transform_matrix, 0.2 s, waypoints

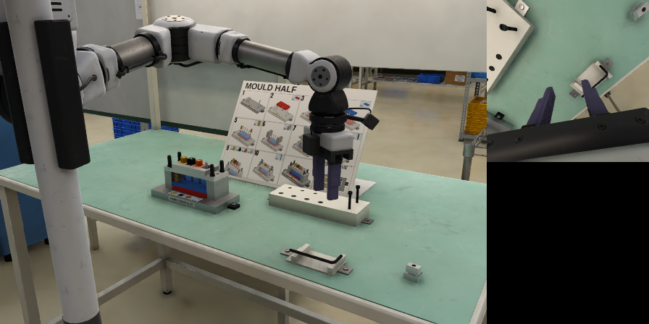R 552 -383 125, 0 0 -100, -71 -70 0, 44. Base. Camera -283 -599 452, 86 41 -30, 42 -91 -2
matrix: 0.703 -0.711 -0.001 0.552 -0.711 -0.703 -0.001 -0.383 0.000 0.002 -1.000 0.125; gripper: 0.044
base: 0.000 0.000 0.000

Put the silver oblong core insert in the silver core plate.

matrix: 0.882 -0.470 -0.005 0.513 -0.470 -0.882 -0.004 -0.491 -0.002 0.005 -1.000 0.103
base: 0.001 0.000 0.000
